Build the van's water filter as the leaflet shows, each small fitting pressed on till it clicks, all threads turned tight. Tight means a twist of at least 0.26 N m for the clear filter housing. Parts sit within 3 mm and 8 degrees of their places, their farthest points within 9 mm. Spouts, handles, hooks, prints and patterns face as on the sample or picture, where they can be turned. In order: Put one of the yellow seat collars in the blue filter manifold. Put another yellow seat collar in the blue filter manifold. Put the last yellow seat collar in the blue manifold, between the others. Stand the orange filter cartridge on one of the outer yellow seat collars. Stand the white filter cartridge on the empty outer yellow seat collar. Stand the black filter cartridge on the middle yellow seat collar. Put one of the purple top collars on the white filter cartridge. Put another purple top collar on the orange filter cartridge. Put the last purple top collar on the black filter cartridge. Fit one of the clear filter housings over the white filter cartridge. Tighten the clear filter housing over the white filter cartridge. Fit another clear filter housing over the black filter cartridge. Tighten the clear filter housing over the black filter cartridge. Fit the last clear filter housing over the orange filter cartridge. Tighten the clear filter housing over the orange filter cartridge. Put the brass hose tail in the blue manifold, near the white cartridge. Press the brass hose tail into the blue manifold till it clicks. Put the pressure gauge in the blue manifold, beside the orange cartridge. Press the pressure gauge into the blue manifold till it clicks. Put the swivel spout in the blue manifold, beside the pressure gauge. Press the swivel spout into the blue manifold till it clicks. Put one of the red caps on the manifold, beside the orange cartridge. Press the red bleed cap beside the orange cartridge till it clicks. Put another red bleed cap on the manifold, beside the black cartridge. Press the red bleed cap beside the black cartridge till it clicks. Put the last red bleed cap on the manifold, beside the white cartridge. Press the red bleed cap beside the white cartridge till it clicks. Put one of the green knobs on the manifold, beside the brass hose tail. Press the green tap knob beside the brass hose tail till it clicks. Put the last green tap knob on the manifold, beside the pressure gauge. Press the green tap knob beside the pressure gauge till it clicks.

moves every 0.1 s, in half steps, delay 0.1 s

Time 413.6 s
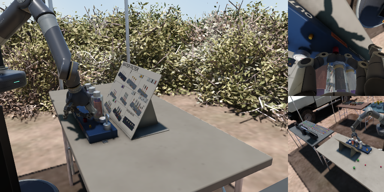C518 R429608514509593536407494537000t500491655i530603673m500507658r470603673e373470533

R500484500t500504496i500505497m500488491
R500468500t500490501i500516490m500508499r500509494
R500446500t500481504i500520486m500519502r500515489
R498426501t500482504i500516487m500519503
R497408504500498500500t500488502
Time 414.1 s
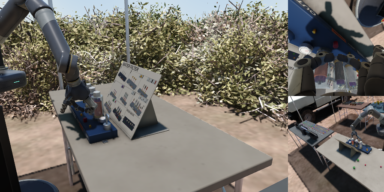C518 R429596514509593536407495537021t500477658i530620661m500521659r470617663e367464535

R495402507500494500500t500495500i500505496m500505501r500508493
R490410516501486502500m500501500r500505496
R484424528499476503500r500504496
R477444540498466501500t500501500
R471462550498458501500m500499500
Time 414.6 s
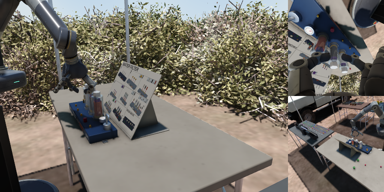C518 R425574520503593536402495521031t500472658i530625657m500526660r470624658e354453538

R470480557499454503500
R472492561499450503500
R472498562498448501500
R472500562497448499500
R474500561498448501500
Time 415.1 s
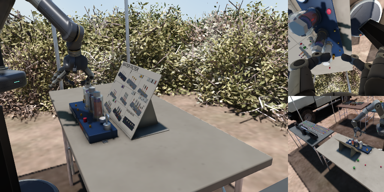C518 R416571536487594531404495474029t500473657i530625657m500525660r470625657e349449542

R477500562498448501500
R480498565497448499500
R482498564497448499500
R483498562499446498500
R486500562499446498500
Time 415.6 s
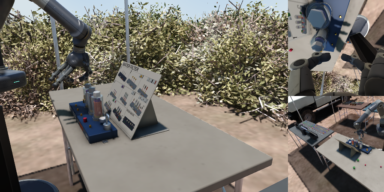C518 R410570553475595518429495430029t500473657i530625657m500525660r470625657e347449548

R489500563497446499500
R490500563497446499500
R495500563499446498500
R497502562499446498500
R498500561501446497500
